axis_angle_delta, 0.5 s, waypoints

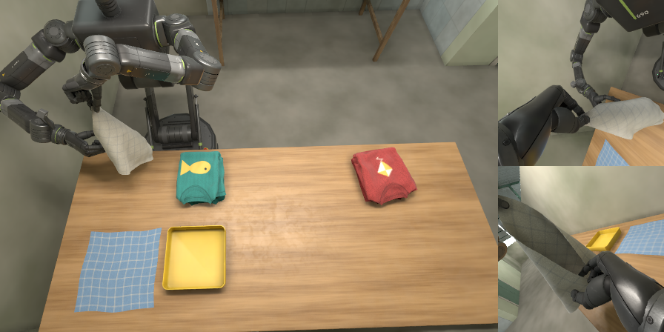R 428 -45 226, -37 87 -31, 92 39 0, 15, tips 15 26 124, 15 68 126, 6 44 75, -10 40 66, -22 39 59. L 445 7 428, 32 -19 -93, 50 87 0, 0, tips 20 -41 125, 17 -52 126, 6 -45 63, -10 -43 56, -22 -42 51. Base. Camera 969 443 1074, -42 2 -91, 7 100 -1

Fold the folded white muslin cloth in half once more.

right position: 0.8 -0.6 -2.0; rotation: 0.02 -0.02 1.00 9.6; gripper: 1.4; thumb: 0.0 0.0 0.0; index: 0.0 -0.1 0.0; middle: 0.0 0.0 0.0; ring: 0.0 0.0 0.0; little: 0.0 0.0 0.0
left position: 0.0 0.0 0.0; thumb: -0.1 -2.8 -1.3; index: 0.6 2.7 -1.4; middle: 0.0 0.0 0.0; ring: 0.0 0.0 0.0; little: 0.1 0.1 0.1
base: 0.0 0.0 0.0
